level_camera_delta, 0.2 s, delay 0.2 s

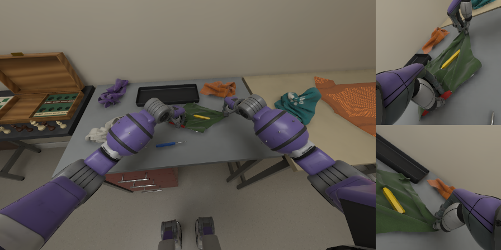R 194 499 429, -2 99 14, -8 -14 99, 0, tips 14 39 125, 22 49 125, 4 50 125, -13 47 122. L -42 520 374, 1 100 0, -47 0 -88, 6, tips 15 -36 124, 24 -57 126, 7 -57 125, -10 -40 66. Base. Head -5 55. Camera 1342, 0 82 58, 100 0 0

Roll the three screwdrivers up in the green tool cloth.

R529501481500500500500t504532485i497482492m500492496r500500500 L499502500500500500497t500498500i500501500m499501500r500500500
